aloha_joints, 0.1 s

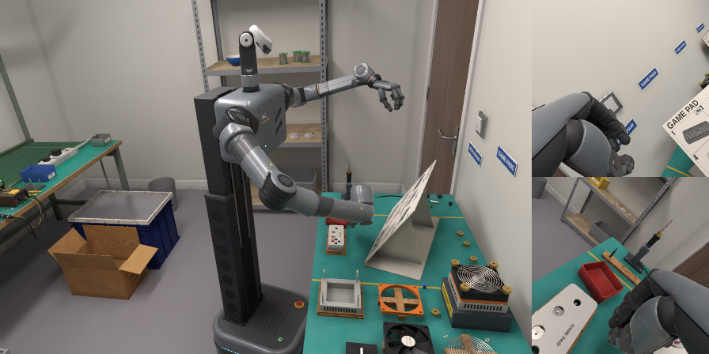R joints 52 42 -80 79 -64 49 94, 439 10 80, -2 8 -100, -34 94 8, 0, tips 17 37 123, 24 51 124, 6 55 124, -14 42 56. L joints -22 70 37 102 -72 53 151, 499 421 426, 37 -22 -90, -86 28 -42, 12, tips 17 -32 123, 25 -61 125, 6 -61 124, -13 -40 67. Torso joints 764. Base. Camera 748 -1235 910, -43 79 -44, 89 44 -8
[-0.391, 1.229, 0.639, 1.788, -1.260, 0.917, 2.631, 0.13, 0.017, -0.032, 0.123, 0.025, -0.061, 0.125, 0.006, -0.061, 0.124, -0.013, -0.040, 0.067, 0.916, 0.726, -1.402, 1.384, -1.120, 0.863, 1.648, 0.00, 0.017, 0.037, 0.123, 0.024, 0.051, 0.124, 0.006, 0.055, 0.124, -0.014, 0.042, 0.056, 0.764, 0.000, 0.000, 0.000]

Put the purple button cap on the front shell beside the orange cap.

[-0.391, 1.229, 0.638, 1.787, -1.259, 0.917, 2.631, 0.13, 0.016, -0.033, 0.123, 0.024, -0.061, 0.125, 0.006, -0.062, 0.124, -0.013, -0.040, 0.067, 0.948, 0.715, -1.396, 1.345, -1.089, 1.002, 1.524, 0.00, 0.018, 0.046, 0.120, 0.024, 0.046, 0.123, 0.006, 0.051, 0.122, -0.013, 0.043, 0.056, 0.764, 0.000, 0.000, 0.000]
